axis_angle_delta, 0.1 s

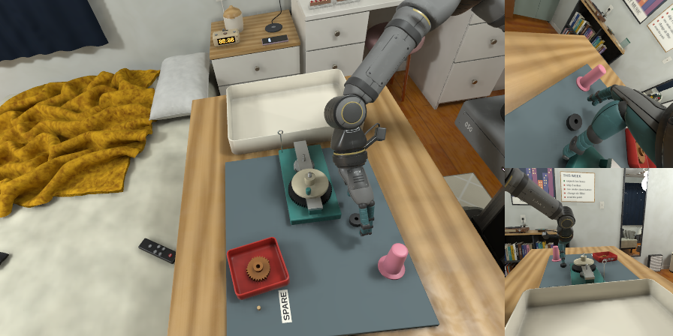R 496 139 56, 0 0 -100, -4 100 0, 81, tips 13 -10 103, 20 86 105, 5 87 105. Base. Camera 669 484 634, 6 -66 -75, -99 7 -14

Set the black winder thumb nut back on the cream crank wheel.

position: -0.1 0.1 -1.6; gripper: 6.4; thumb: 0.0 1.3 0.1; index: 0.0 -1.0 0.0; middle: 0.0 -1.2 0.0
base: 0.0 0.0 0.0
